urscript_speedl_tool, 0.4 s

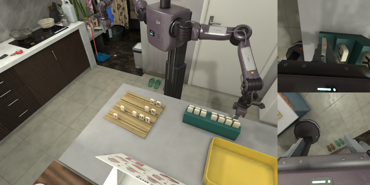R -300 553 1315, 0 100 0, -55 0 84, 110. L 577 869 633, 0 100 1, -48 0 -88, 11. Base. Camera 943, -5 69 72, 100 6 0

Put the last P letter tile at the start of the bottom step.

speedl(in_tool([0.000, 0.000, 0.000, 0.00, 0.00, 0.00]), a=5) # right
rq_move(0) # right
speedl(in_tool([-0.004, -0.002, 0.000, 0.00, 0.00, 0.00]), a=5) # left
rq_move(255) # left
set_base([0.000, 0.000, 0.000])
